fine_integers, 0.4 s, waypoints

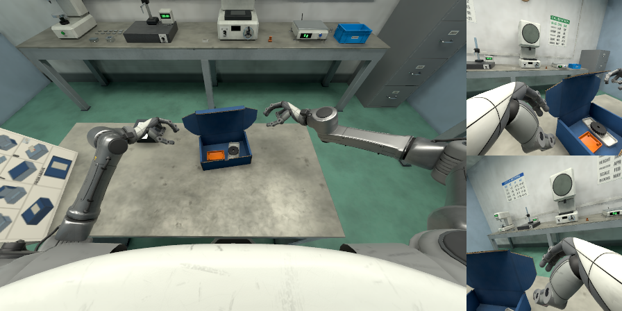R 661 -159 181, 7 76 -64, 99 4 15, 44, tips 14 21 134, 26 80 135, 7 81 135, -11 43 71. L 571 260 166, 9 -67 -74, -98 8 -19, 44, tips 14 -21 134, 26 -81 136, 6 -81 135, -11 -43 71. Base. Head 0 56. Camera 126 0 677, 56 0 -83, 0 -100 0
66077,-15876,18089,-16415,-18350,-9185,4371,1369,2072,13386,2585,8049,13520,709,8077,13527,-1065,4316,7123,57143,26016,16573,17003,-19786,8449,4403,1363,-2061,13432,2580,-8111,13561,648,-8056,13528,-1066,-4334,7144,0,0,0,6,9776

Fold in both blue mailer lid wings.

71010,-15975,16893,-15936,-15571,-8227,4352,1347,2029,13423,2587,8037,13506,662,8140,13489,-1068,4339,7092,61645,26820,16748,18284,-15426,9512,4394,1339,-2070,13430,2581,-8155,13559,645,-8051,13531,-1066,-4260,7134,0,-5,2,3,9775
